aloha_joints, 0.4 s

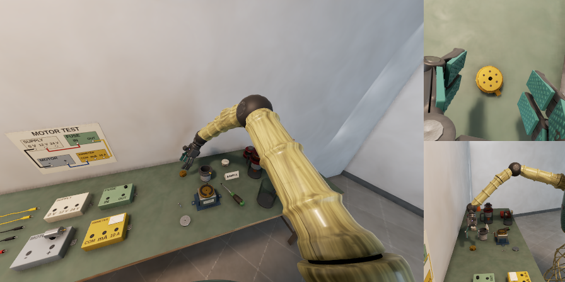R joints 109 -4 23 66 20 -48 73, 869 137 953, -15 56 -82, 97 26 0, 75. Torso joints 751. Base. Camera 138 -6 1619, 83 -5 -55, -6 -100 0
[1.907, -0.068, 0.403, 1.150, 0.345, -0.845, 1.278, 0.67, 0.751, 0.000, 0.000, 0.000]

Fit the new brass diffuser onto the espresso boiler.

[1.818, -0.110, 0.402, 1.087, 0.350, -0.810, 1.272, 0.61, 0.751, 0.000, 0.000, 0.000]
